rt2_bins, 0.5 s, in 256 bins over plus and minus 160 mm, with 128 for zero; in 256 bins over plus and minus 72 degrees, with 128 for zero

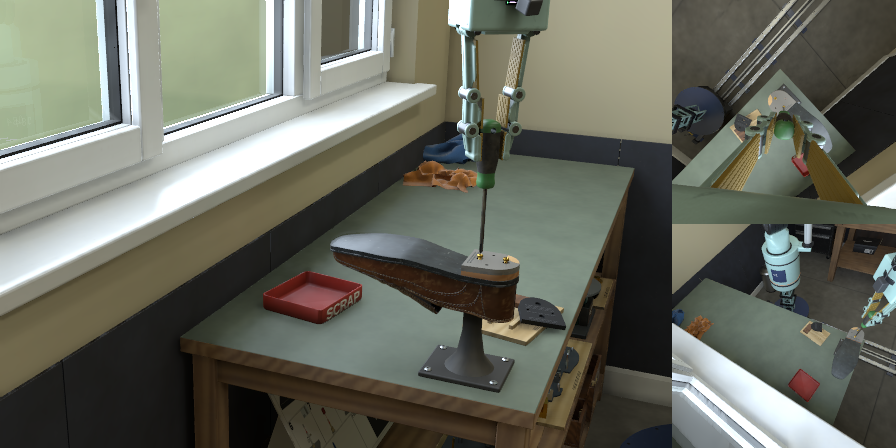R 631 591 1150, 0 0 -100, 92 39 0, 31. Base. Camera 692 1876 1429, 12 -94 -31, -99 -13 2

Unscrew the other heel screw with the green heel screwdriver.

0 128 127 123 128 128 128 255 128 128 128
